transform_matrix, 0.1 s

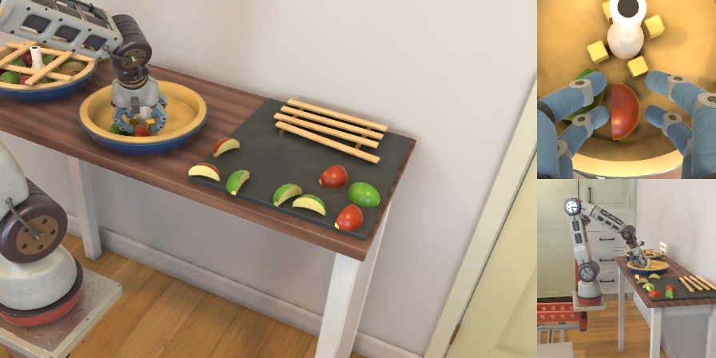R 662 -23 56, 39 20 -90, 54 -84 5, 34, tips 19 -25 147, 18 25 147, -18 25 146, -18 -25 147. Base. Camera -177 -669 683, 75 30 -60, 42 -91 7
matrix: 0.746 0.539 0.391 0.662 0.502 -0.841 0.202 -0.023 0.438 0.046 -0.898 0.056; gripper: 0.034; thumb: 0.019 -0.025 0.147; index: 0.018 0.025 0.147; middle: -0.018 0.025 0.146; ring: -0.018 -0.025 0.147
base: 0.000 0.000 0.000

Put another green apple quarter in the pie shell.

matrix: 0.727 0.575 0.375 0.661 0.535 -0.817 0.215 -0.039 0.430 0.044 -0.902 0.080; gripper: 0.040; thumb: 0.019 -0.028 0.147; index: 0.018 0.028 0.147; middle: -0.018 0.028 0.146; ring: -0.018 -0.028 0.147
